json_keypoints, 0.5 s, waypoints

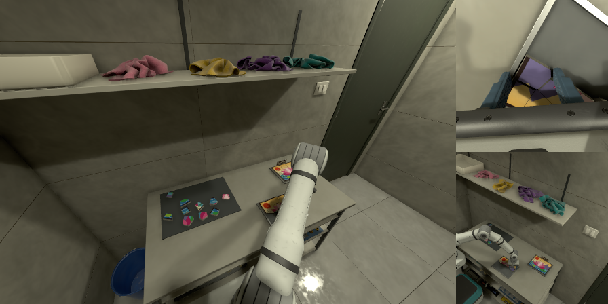R 424 -504 34, -3 -2 -100, -57 83 0, 59. Base. Camera 5 115 824, 76 -32 -56, -39 -92 0
{"arm": {"points": [427.1, -501.7, 153.9, 446.1, -536.9, 34.1, 401.5, -471.8, 33.9]}, "base": [0.0, 0.0, 0.000]}

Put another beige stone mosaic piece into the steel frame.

{"arm": {"points": [426.1, -501.4, 155.5, 435.2, -522.2, 35.6, 410.4, -486.0, 35.5]}, "base": [0.1, 0.0, 0.000]}
